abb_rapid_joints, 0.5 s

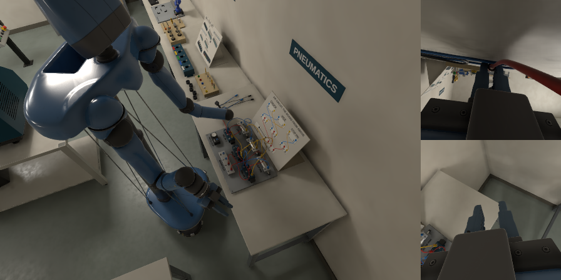R joints 20 5 140 0 -95 0, 504 -373 1217, 72 -26 -65, -34 -94 0, 26. L joints 23 10 51 -52 -86 -58, 298 499 818, -52 64 -57, -78 -63 0, 12. Torso joints 816. Base. Camera 576 -658 2134, -17 55 -82, 98 16 -10
T_ROB_R: MoveAbsJ [20.4,5.2,139.9,0.3,-95.3,-0.1], vmax, fine, tool0;
T_ROB_R: g_MoveTo 26.4;
T_ROB_L: MoveAbsJ [23.1,10.2,51.3,-52.4,-85.7,-58.0], vmax, fine, tool0;
T_ROB_L: g_MoveTo 11.5;
Set_torso [816.1];
Set_base [0.0,0.0,0.0];

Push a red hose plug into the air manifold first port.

T_ROB_L: MoveAbsJ [21.3,1.5,75.5,-48.6,-92.4,-64.7], vmax, fine, tool0;
T_ROB_L: g_MoveTo 0.2;
Set_base [0.0,0.1,0.0];
